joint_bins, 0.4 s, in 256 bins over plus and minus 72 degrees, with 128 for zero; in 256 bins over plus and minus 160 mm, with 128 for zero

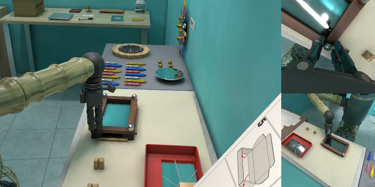R joints 118 42 72 108 -70 -85 -134, 696 -133 80, 0 0 -100, 27 -96 0, 32. Torso joints 405. Base. Camera 866 -1093 694, 0 89 -45, 100 2 3

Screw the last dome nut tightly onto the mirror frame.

129 128 127 128 129 128 134 40 128 128 128 128
